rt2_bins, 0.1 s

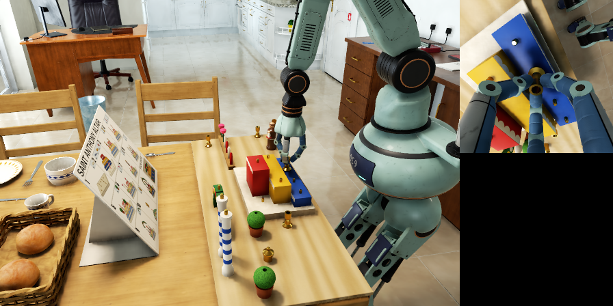R 290 -39 105, 2 -1 -100, -49 87 -2, 13, tips 0 -14 146, 13 7 147, -13 7 146. Base. Camera 636 922 663, -15 -87 -47, -98 18 -2

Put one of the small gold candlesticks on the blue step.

0 128 128 128 128 128 128 255 128 128 128 128 128 128 128 128 128 128 128 128
